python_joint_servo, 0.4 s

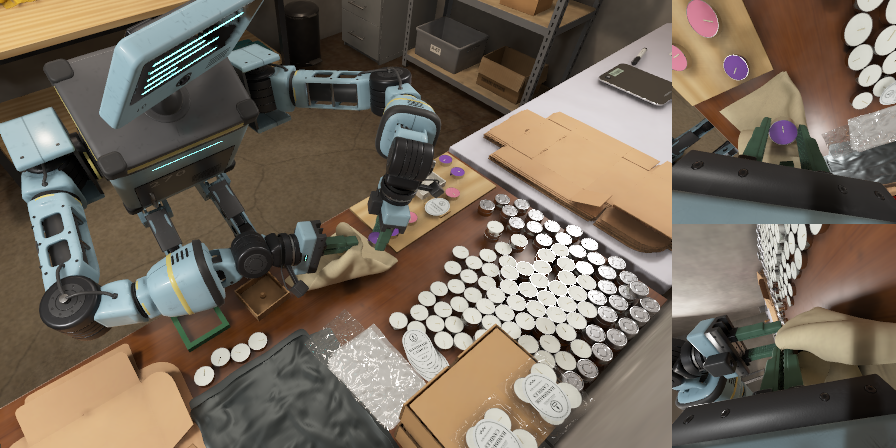R joints 116 15 -84 95 -120 19 -71, 569 176 106, 29 92 -25, -8 -24 -97, 3. L joints 136 43 -87 84 106 -95 97, 589 237 100, -7 -20 -98, 82 -57 6, 36. Torso joints 224. Base. Camera 988 -159 789, -53 38 -76, 60 80 -2
right.servo_j([2.019, 0.268, -1.464, 1.658, -2.099, 0.337, -1.231])
right.gripper.move(0.003)
left.servo_j([2.379, 0.750, -1.517, 1.466, 1.857, -1.652, 1.701])
left.gripper.move(0.036)
torso.move(0.224)
base.move(0.000, 0.000, 0.000)

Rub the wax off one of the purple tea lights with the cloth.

right.servo_j([2.019, 0.268, -1.464, 1.659, -2.100, 0.337, -1.231])
right.gripper.move(0.004)
left.servo_j([2.374, 0.738, -1.508, 1.513, 1.859, -1.640, 1.753])
left.gripper.move(0.031)
